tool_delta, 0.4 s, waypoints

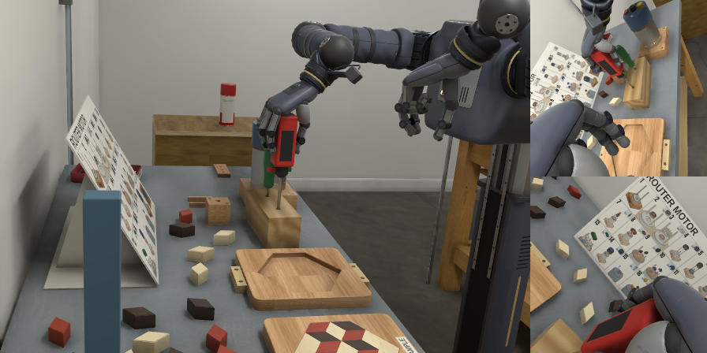R 58 301 1255, -4 100 5, -90 -2 -44, 34, tips 24 22 124, 20 72 126, 4 70 125, -12 66 121, -28 67 109. L 283 201 1026, 0 100 0, 73 0 -68, 29, tips 15 -25 125, 24 -69 126, 6 -69 126, -10 -40 66, -21 -39 60. Base. Camera 509, 2 28 96, 100 -7 0

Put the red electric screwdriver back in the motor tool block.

R502499540500500500485t497540484i500476492m501489496r501494498l500500500 L500499500500500500499t500500500i500500500r500500500l501500500 B500500500
